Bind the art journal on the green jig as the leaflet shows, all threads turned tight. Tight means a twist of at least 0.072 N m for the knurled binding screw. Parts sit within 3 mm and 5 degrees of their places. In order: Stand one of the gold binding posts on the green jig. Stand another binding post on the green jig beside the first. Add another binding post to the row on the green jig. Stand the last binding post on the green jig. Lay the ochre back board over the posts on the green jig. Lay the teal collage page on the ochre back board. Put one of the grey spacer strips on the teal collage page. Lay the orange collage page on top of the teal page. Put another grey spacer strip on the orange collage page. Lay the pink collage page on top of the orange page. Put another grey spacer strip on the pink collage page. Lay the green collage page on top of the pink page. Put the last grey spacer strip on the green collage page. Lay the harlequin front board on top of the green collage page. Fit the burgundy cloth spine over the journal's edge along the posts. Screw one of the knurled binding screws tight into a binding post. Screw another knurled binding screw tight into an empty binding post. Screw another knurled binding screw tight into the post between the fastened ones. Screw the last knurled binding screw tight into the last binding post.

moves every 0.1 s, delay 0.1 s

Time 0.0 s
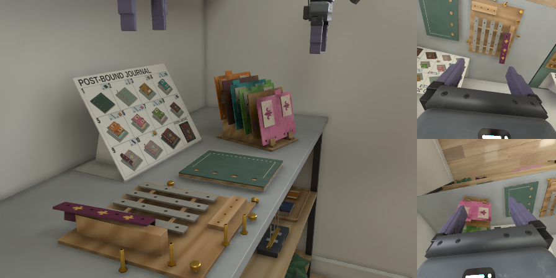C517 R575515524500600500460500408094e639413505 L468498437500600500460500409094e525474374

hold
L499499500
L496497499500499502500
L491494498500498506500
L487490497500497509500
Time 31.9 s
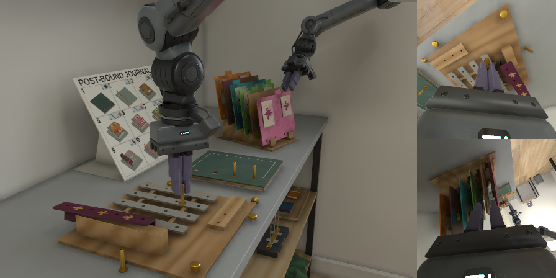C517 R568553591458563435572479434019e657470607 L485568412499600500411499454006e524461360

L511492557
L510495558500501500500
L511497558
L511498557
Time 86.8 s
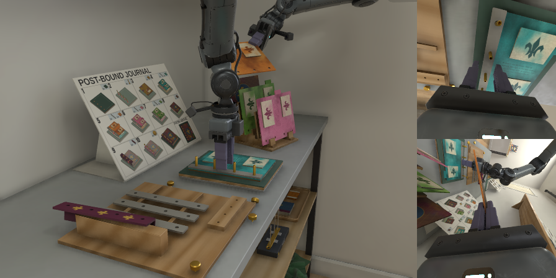C517 R532514561456530415520411458007e637468611 L508583479501600500540500592036e504469422

R494520444486519497500 L500471467
R494521443485519498500 L500472458500501501500e497476457
R495522443484518498500 L501475456e501478456
R495522444484517498500 L501481465e503483464
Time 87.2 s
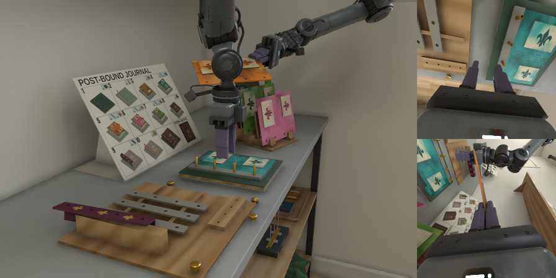C517 R530523536435515426506403475007e645481605 L508571464500600500540500591036e503460407

R496523446485517499500 L500488478e503489476
R501528454487517500500 L500494490
R506534462490516501500
R513544474494516501500e514533457
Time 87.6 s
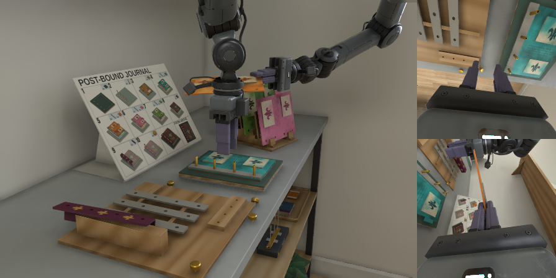C517 R529534514418502443501400496007e649502591 L508566456500600500540500591036e504455395

R518551484498516502500e516527458
R520554490501515502500e515524457
R519554492501513502500e512522456
R514547491501510502500e505519460
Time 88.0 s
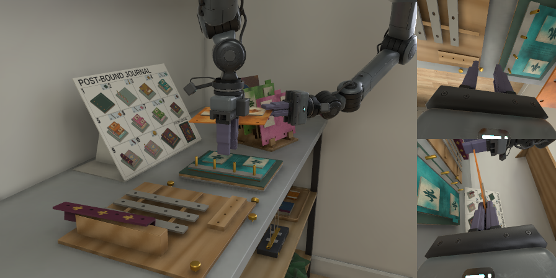C517 R537556508407498463503400498007e655515572 L509566456500600500540500591036e504454395

R507539490501507501500e498516466
R501527492e495511477 L499500500
R499516495500501500500e494506487
R499507498
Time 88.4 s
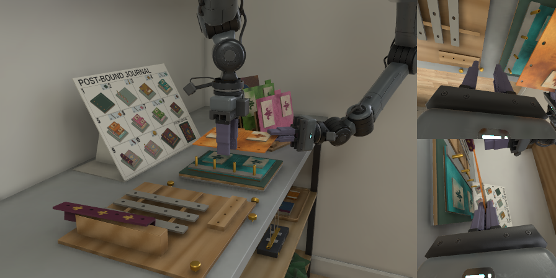C517 R540572504404497472504400497007e655522556 L508566456500600500540500591036e504454395

hold
hold
hold
hold
R498502496
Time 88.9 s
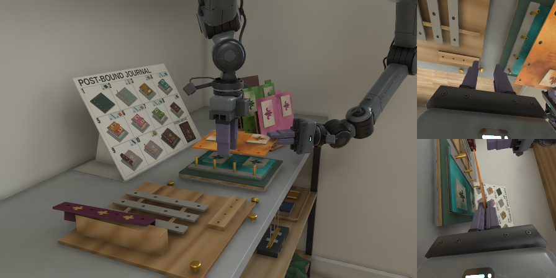C517 R540573504404497472504400497007e655522556 L508566456500600500540500591036e504454395

R496505492501500501500
R494507489
R493508489
R496507493
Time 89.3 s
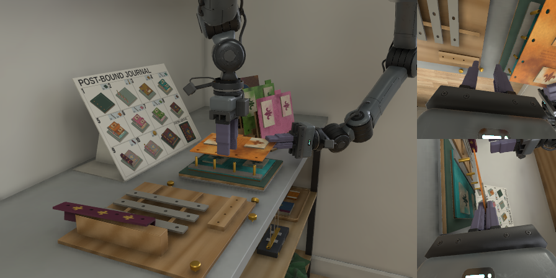C517 R538575500404496472505400496007e653524552 L508566456500600500540500591036e504454395

R499505497
R500503500
hold
hold
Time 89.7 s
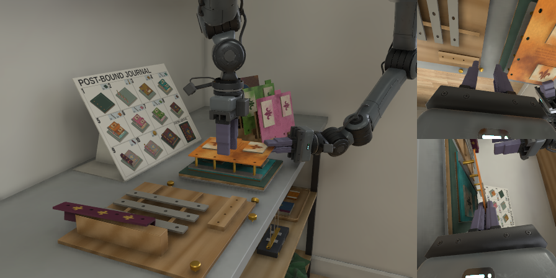C517 R537577499404497472505400496007e651525550 L508566456500600500540500591036e504454395

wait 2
R500501500
R500503500500500501500
R499503499
R499502500
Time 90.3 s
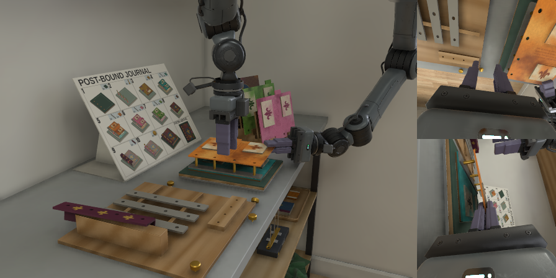C517 R537578499404496472505400496007e650525549 L508566456500600500540500591036e504454395

R500501500
hold
R501500499
R501500500
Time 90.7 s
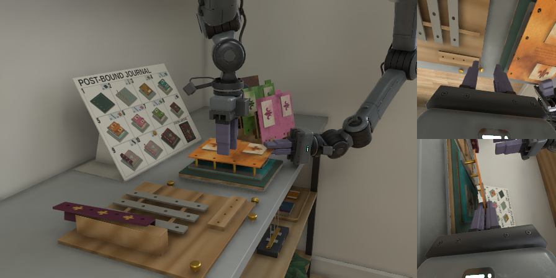C517 R537578499404496472505400496007e650525549 L508566456500600500540500591036e504454395

R501500501
R500500502
R499500500
hold
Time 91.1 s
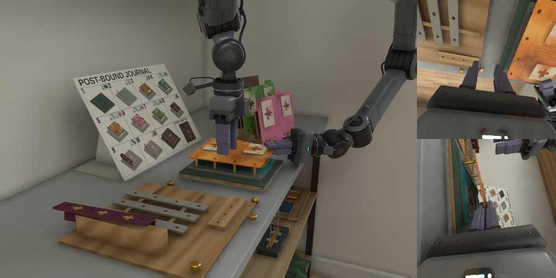C517 R537578499404496472505400496007e650525549 L508566456500600500540500591036e504454395

R499501499
R500502500
R500503500
R500504500
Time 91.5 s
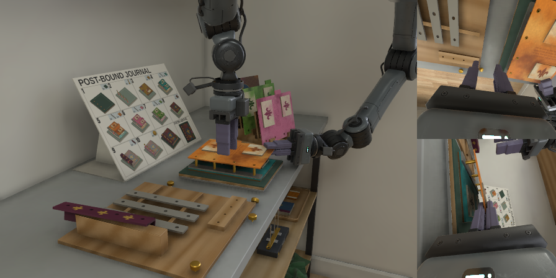C517 R537579499404496472505400496007e650526548 L508566456500600500540500591036e504454395

R500504500
R500503500
hold
hold
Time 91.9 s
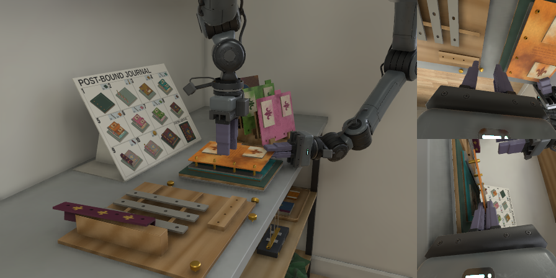C517 R537581499404496472505400496007e649526547 L508566456500600500540500591036e504454395

hold
L499506510
R500500500500500500512 L497513520
L496520532
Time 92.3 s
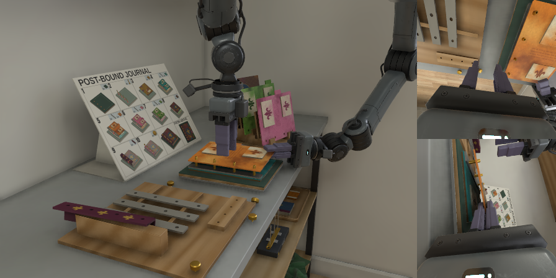C517 R537581499404496472505400496007e649526547 L508568459500600500540500591036e504455397

L495524537
L495522534
L496517524
L498515512
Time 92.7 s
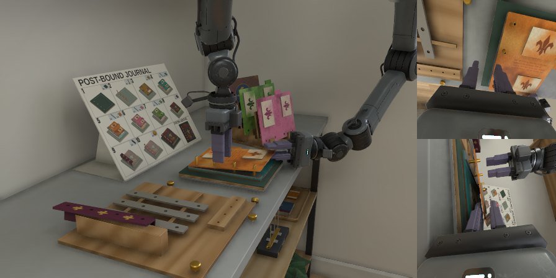C517 R537581499404496472505400496019e649526547 L506578473500600500540500591036e503463413

L500515504
R500501500501500498500 L500515500
R501503500501500496500 L500514500
R506503502501500496500 L500509500
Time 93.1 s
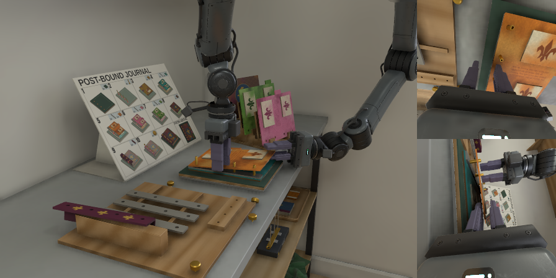C517 R537581499404498472503400495019e649526548 L505584475500600500540500591036e504467418

R512503503501501497500 L500504500
R517502505501501498500 L500503499
R519500506 L500503499
R516500505 L500502500
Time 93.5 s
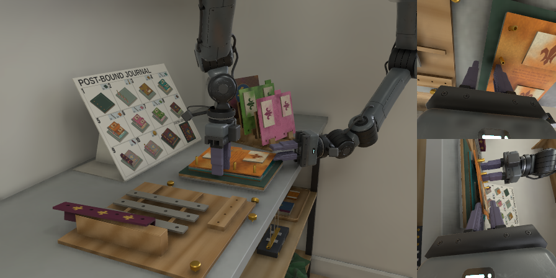C517 R542582500404503473499400494019e654524550 L505586475500600500541500591036e504469418

R510500503 L500502500
R504500501
hold
hold
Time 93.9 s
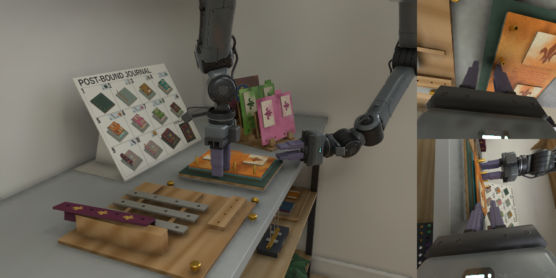C517 R546582502404503473499400494019e657523551 L505587475500600500540500591036e505470418

R505495503501499500500 L500495500
R512488507502499500500 L500489499
R522481515505498499500e518483531 L496484496
R530475523508496499500 L490482489
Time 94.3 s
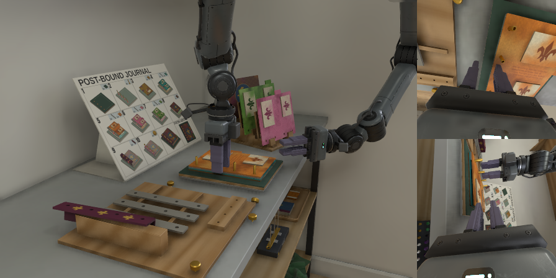C517 R550579504404504472499400492019e660521555 L505584474500600500540500591036e504468417

R535471531511495499500 L479485478
R538470534512494498500 L471492467e499486471
R539469536513493499500 L464498458e500487471
R538469538514493500500 L462501455
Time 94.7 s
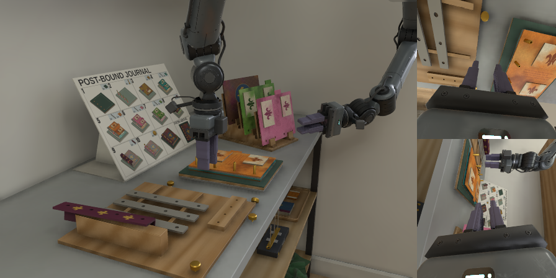C517 R566566518407512465497403474019e670506576 L495578463500600500540500591036e503462408

R536470539516492500500 L463502457
R533472541518489500500 L467502461
R527477547521486500500 L476502472
R522481552524483501500 L484501483
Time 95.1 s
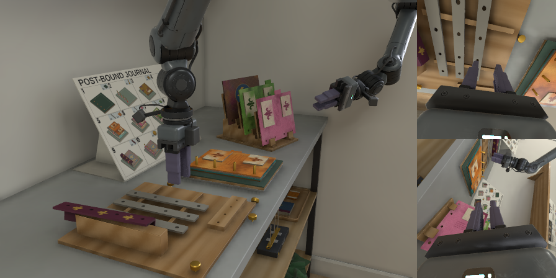C517 R582553536413523456502413450019e674478597 L480579444500600500540500591036e504459397

R519483554526480502500 L492501493
R517484556526478502500
R513487555525477503500
R507492551524476504500
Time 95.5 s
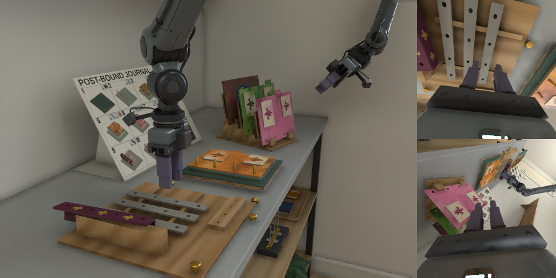C517 R590546560428541444525440424019e666447609 L477580441500600500541500591036e505459395

R493503544522476504500
R480513537519476504500
R473518526515480504500 L500499499
R472520519512484503500
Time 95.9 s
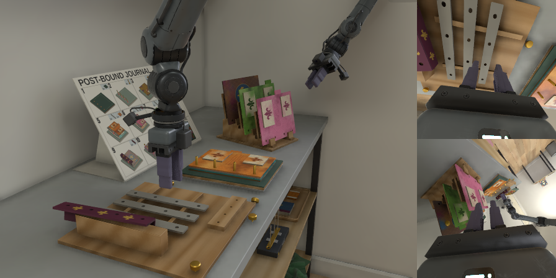C517 R585548579447556436556467424019e663439610 L477580441500600500540500591036e505459395

R475519515509486502500e502560493
R481514511507489501500
R486509506505493501500
R495505502502497500500
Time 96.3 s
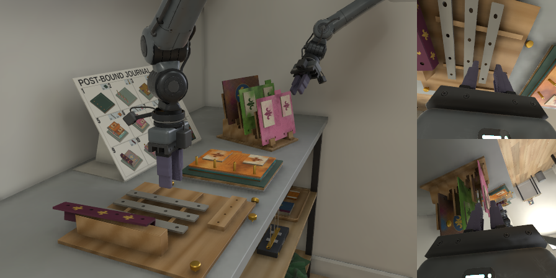C517 R575555585456562435571479433019e663462608 L477579441500600500540500591036e505459395

hold
hold
hold
hold
R496499496500499499500 L496509502
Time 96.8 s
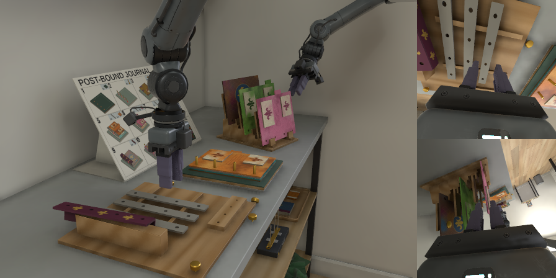C517 R574556585457563435572480433019e661465608 L477580441500600500540500591036e505459395

R492497492 L493517503
R490495491 L493520504
R491497490 L493519504
R491502490500499500500 L496516502
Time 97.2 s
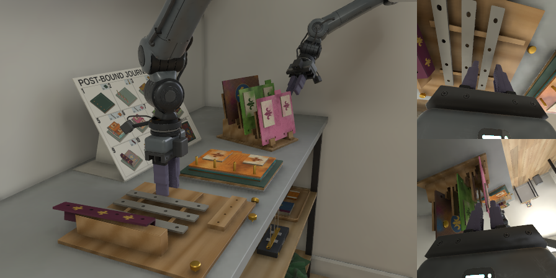C517 R571555582459563435572479434019e660466607 L474586442500600500540500591036e505463399

R492507490 L499511500500500500478
R494509490 L500506500
R495508491 L500502500
R496506494
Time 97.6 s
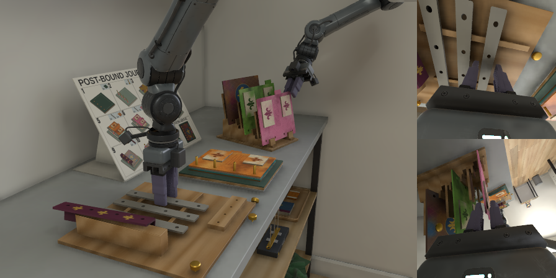C517 R568557578459563434573479435019e659471607 L473591443500600500540500591032e505467402

R497505495
hold
R499501499
R500500500500500500481
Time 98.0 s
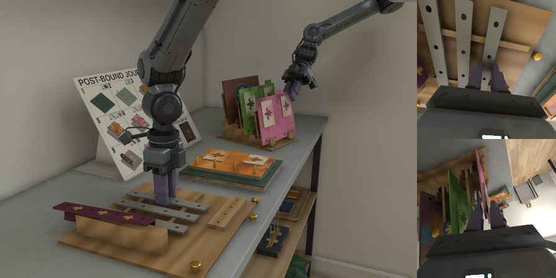C517 R567559576459563434573479435019e658474606 L474591443500600500540500591023e505467402

hold
hold
hold
hold
hold
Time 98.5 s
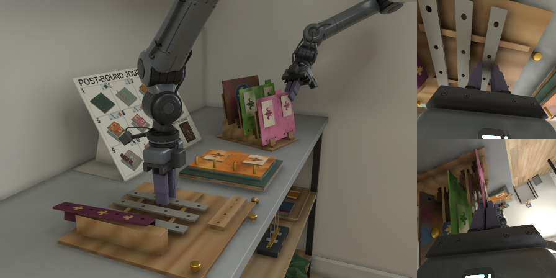C517 R567559575460563434573478435008e658474606 L474591443500600500540500591023e505467402

hold
hold
hold
hold
R498496502 L500497500
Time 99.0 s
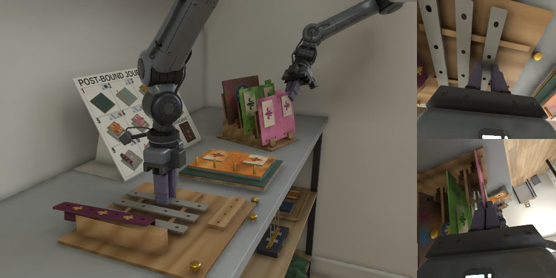C517 R567559575460563433573478436007e657474606 L474591443500600500540500591023e505467402

R496489503 L500493501
R494475505 L503488505
R491462507 L508484510
R490449510501502501500 L519483519
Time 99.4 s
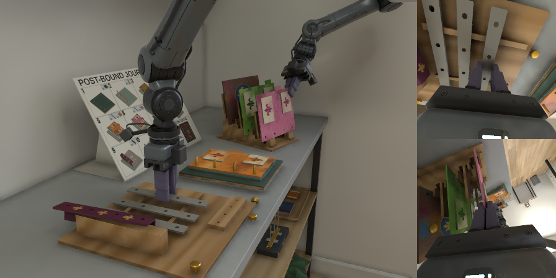C517 R566554576461563433573478436007e658471607 L474588443500600500540500591023e505465401

R489441510 L528484527e497490504
R489441510 L535485534e496492512
R489446509 L539486538
R494461505 L541488539
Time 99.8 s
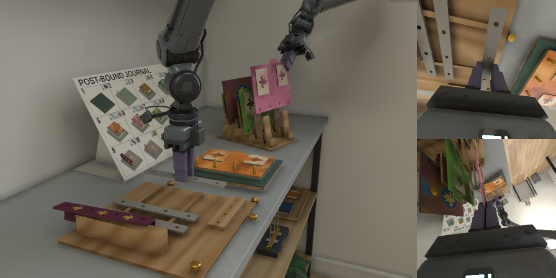C517 R562530580459564435572479434007e660457610 L486581455500600500540500591023e503461403

R496476503 L539491537
R498488501 L531496531
L523501524
R500499499 L513504515
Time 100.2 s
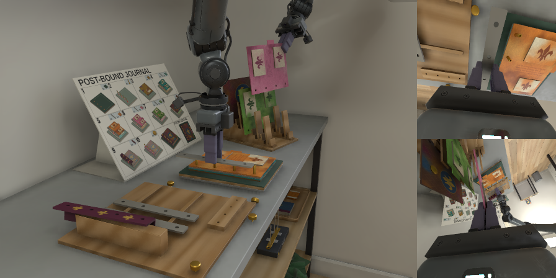C517 R560518581459564435572479434007e661452610 L502577471500600500540500591023e503463412

L506505508
L502503503
hold
hold
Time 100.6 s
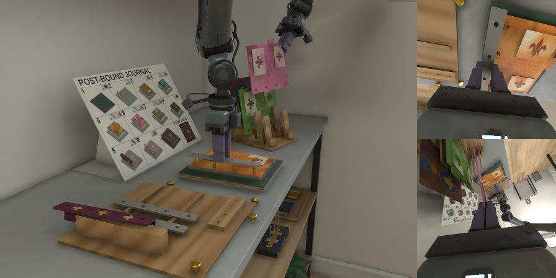C517 R560517581459564434572479434007e661452610 L506578475500600500540500591023e503465416

hold
hold
L502501506
L504502511
R500500501 L505503513499500500500
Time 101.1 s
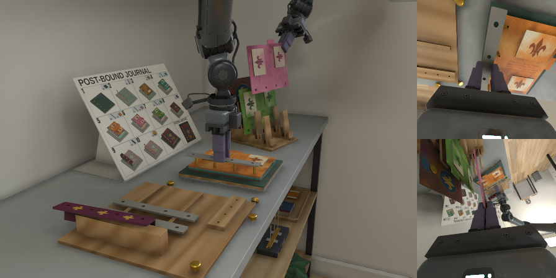C517 R560518581459564434572479434007e661452610 L506579476500600500540500591023e503465417

L505504511
L503504506
L501504501
L499503500
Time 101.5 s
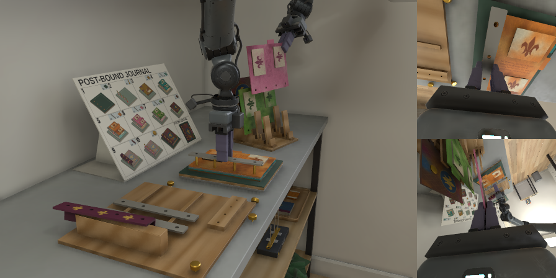C517 R560518581459564434572479434007e661452610 L508580481500600499540501591023e504467422

L499502500
hold
L501501499500499500500
hold
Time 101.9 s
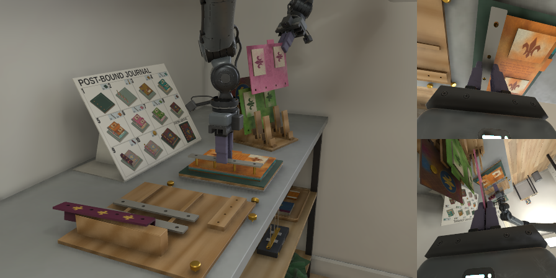C517 R560518581459564434572479434007e661452610 L508581481500600499540501591023e504468422

L501500501500501500500
L500500501
L499500501
L499500500
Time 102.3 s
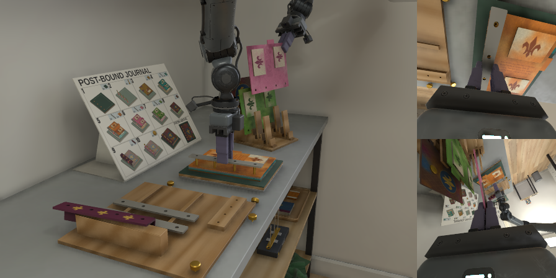C517 R560518581459564434572479434007e661452610 L508581481500600499541501591023e504468422

L499501500500499500500
L500505500
L501509500
L500510500e501503504
